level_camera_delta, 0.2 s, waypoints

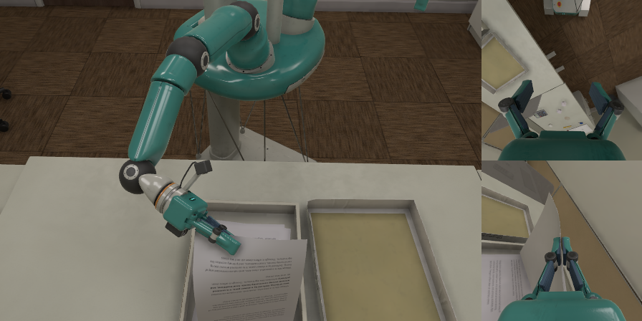R -14 639 353, 81 14 -57, -34 -68 -65, 1. L 455 467 925, 0 100 0, 56 0 83, 96. Camera 920, 0 75 66, 100 0 0

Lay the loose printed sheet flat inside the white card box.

R499525528502497503499 L500500500
